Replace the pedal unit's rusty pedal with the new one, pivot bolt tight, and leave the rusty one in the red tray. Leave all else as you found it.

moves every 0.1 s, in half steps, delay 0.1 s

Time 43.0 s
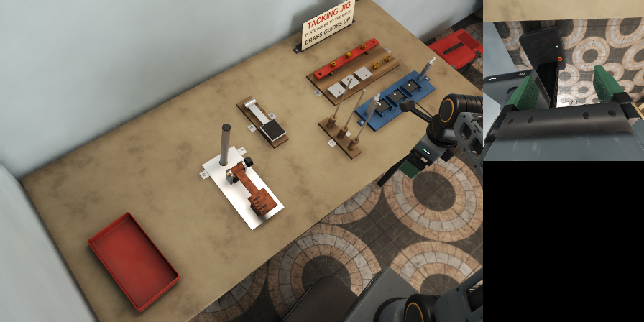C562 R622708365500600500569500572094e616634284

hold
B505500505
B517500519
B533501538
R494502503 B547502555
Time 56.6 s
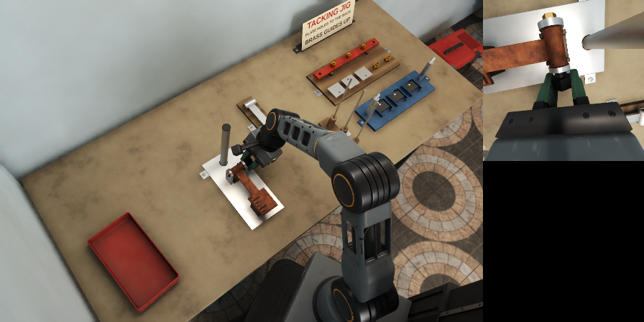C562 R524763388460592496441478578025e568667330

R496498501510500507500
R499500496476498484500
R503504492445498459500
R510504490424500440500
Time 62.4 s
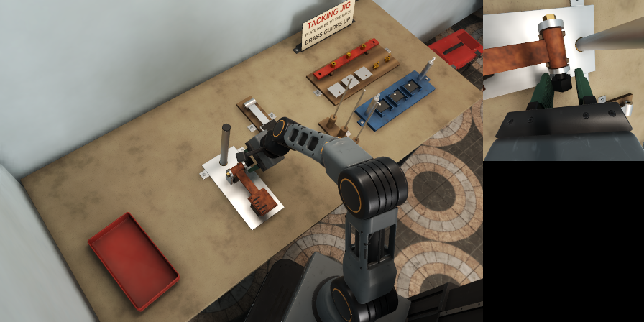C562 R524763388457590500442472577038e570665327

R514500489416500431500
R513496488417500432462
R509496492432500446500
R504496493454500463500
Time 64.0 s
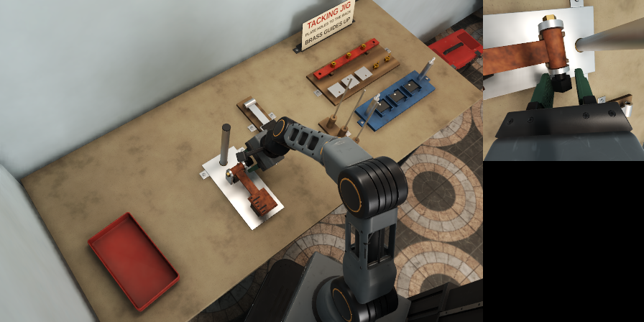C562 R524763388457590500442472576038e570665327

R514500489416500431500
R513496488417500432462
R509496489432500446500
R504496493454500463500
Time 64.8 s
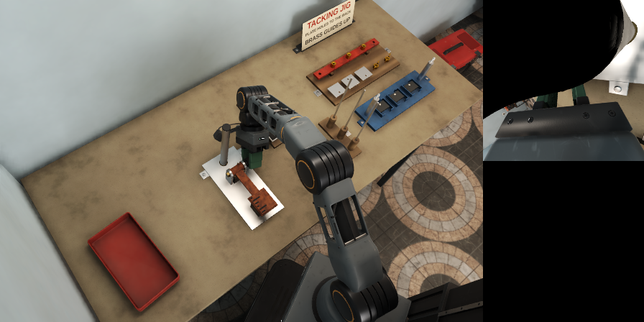C562 R526763386504579439450554568025e557687347

R486502511583500568500
R484498512583498568513
R487496510566498553500
R493496507543500534500
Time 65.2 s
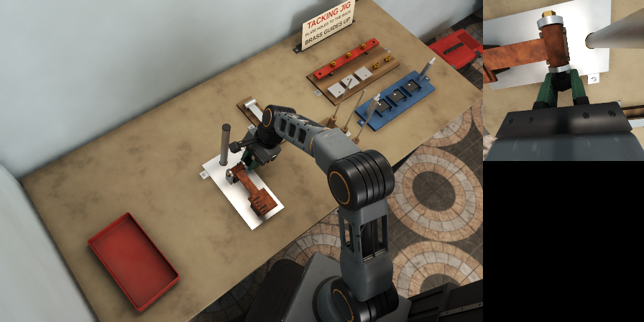C562 R525763388465593490440486579025e568667330

R496498501508500509500
R502500496476500484500
R505502490445498459500
R510502490425500441500
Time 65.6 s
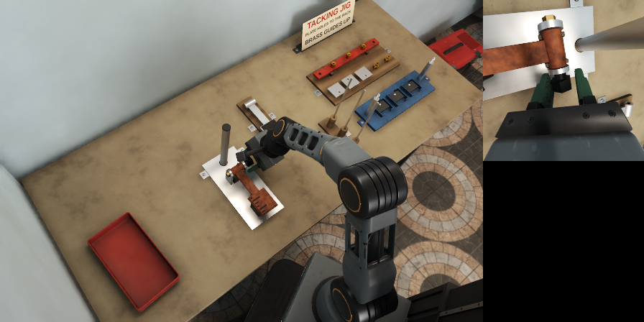C562 R524763388456590500442472577038e570665327

R514502489416500431500
R514498489417500432462
R509496489432500446500
R504496493456500465500
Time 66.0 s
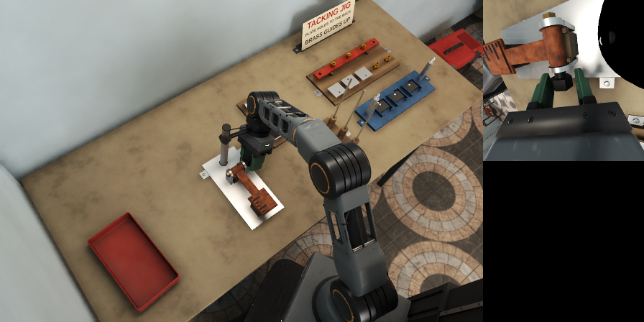C562 R526763386496586449445541573038e560681343

R500498497489498491500
R496502501521498519500
R491506505552500544500
R490506510573500560500
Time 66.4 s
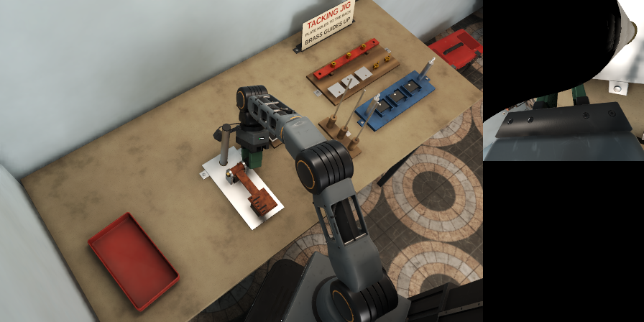C562 R526763386501582443448549570025e559681344

R486504511583500568500
R486500511581498566513
R488498511566498553500
R493496507543500534500
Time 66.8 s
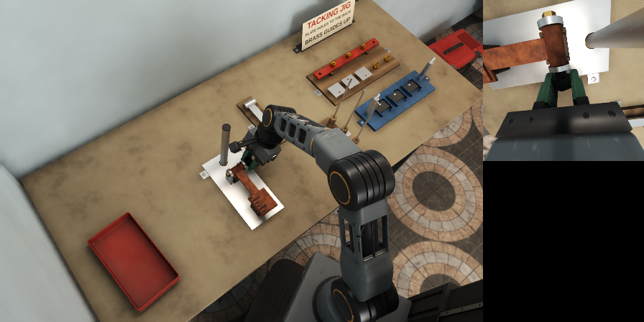C562 R525763388465593490440486579025e568667330

R496498501508500509500
R499502496476498484500
R505504490445498459500
R510502490425500441500
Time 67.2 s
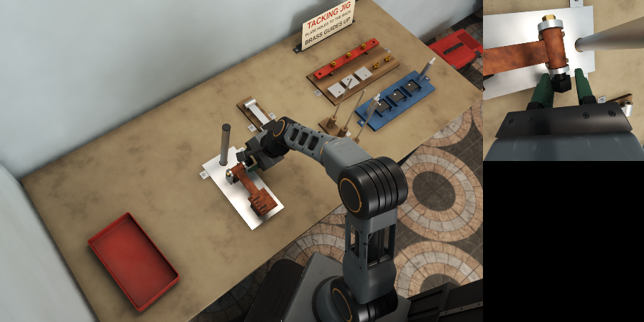C562 R524763388456590500442472576038e570665327

R516500491416500431500
R514498489417500432462
R509496489432500446500
R504496493453500462500
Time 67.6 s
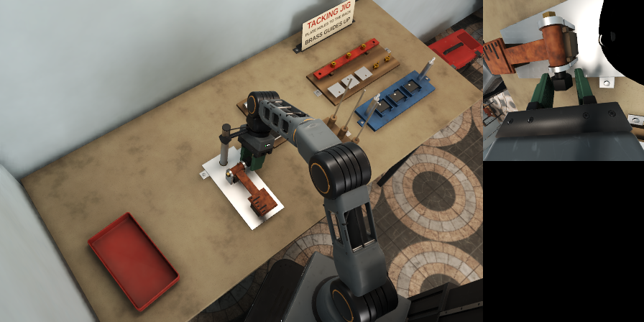C562 R526763386500583444448548570038e558686347

R502496496474500481500
R499500496
hold
R499500499
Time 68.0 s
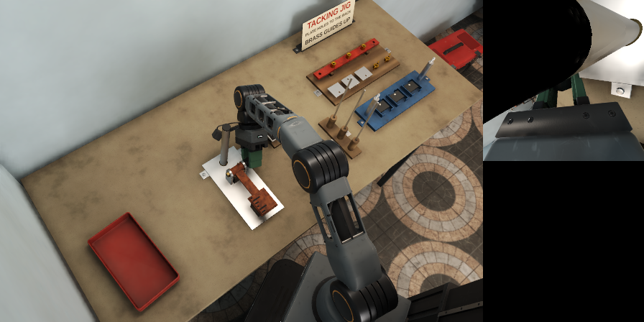C562 R527762386509572431455565561025e555692350

hold
hold
R497502500514500512500
R494504503532500525500
R491506505557500546500
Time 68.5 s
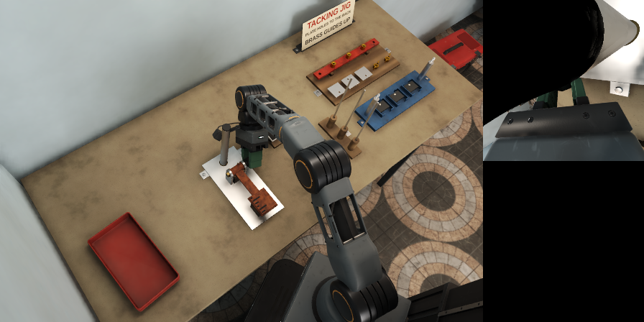C562 R526762386504579439450554568025e557687347

R490506510573498560500
R486504511583498568500
R486500511581498566513
R488498511566500553500
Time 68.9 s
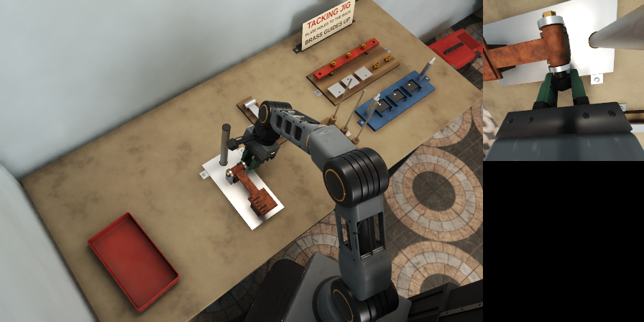C562 R525763388470594483440495580025e565671334

R493498507543500534500
R496500501508500509500
R500502497476500484500
R506502492445498459500
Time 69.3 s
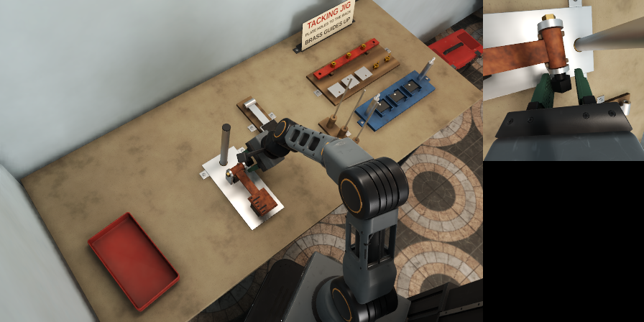C562 R524763388454589503443468576038e571664326

R510502490425500441500
R514500489416500431500
R513498488417500432462
R509496489432500446500
